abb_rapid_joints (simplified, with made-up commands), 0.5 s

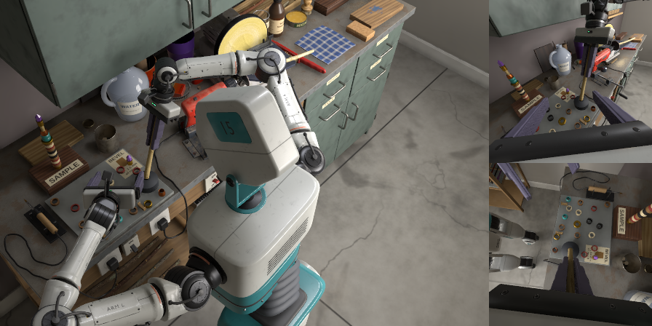R joints 117 33 -106 86 -56 75 144, 506 -85 180, 3 34 -94, 100 -8 0, 13. L joints 143 64 -133 136 -98 23 32, 452 90 230, 56 -66 -50, -76 -65 0, 110. Torso joints 349. Base. Camera -377 598 1436, 38 -50 -78, -78 -63 2
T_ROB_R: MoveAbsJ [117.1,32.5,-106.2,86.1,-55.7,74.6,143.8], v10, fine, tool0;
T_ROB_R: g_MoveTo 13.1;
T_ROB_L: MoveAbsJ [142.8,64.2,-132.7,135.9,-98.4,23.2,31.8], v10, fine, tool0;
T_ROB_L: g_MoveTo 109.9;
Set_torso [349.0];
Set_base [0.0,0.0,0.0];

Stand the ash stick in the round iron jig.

T_ROB_R: MoveAbsJ [119.9,12.6,-109.4,72.3,-57.2,86.2,148.8], v200, fine, tool0;
T_ROB_R: g_MoveTo 0.0;
T_ROB_L: MoveAbsJ [142.8,64.2,-132.7,135.8,-98.3,23.2,31.7], v10, fine, tool0;
Set_base [0.0,-0.1,0.0];
